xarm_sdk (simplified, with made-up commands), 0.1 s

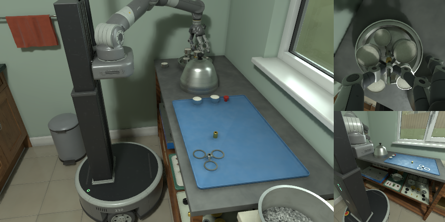R 623 471 920, 0 0 -100, 56 -83 0, 15, tips 0 -21 175, 30 95 176, 0 17 177, -30 95 176. Base. Camera 178 -1257 1508, 11 84 -54, 99 -14 -2
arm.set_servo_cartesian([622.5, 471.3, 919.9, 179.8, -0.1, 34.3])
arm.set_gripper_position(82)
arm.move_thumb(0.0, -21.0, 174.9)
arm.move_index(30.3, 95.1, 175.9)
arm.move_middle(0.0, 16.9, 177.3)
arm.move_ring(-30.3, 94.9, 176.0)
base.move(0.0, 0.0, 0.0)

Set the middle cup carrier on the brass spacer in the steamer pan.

arm.set_servo_cartesian([622.6, 471.5, 915.6, 179.8, -0.1, 34.3])
arm.set_gripper_position(1)
arm.move_thumb(0.0, -2.3, 166.7)
arm.move_index(30.3, 94.8, 176.0)
arm.move_middle(0.0, -13.0, 162.3)
arm.move_ring(-30.3, 94.7, 176.0)
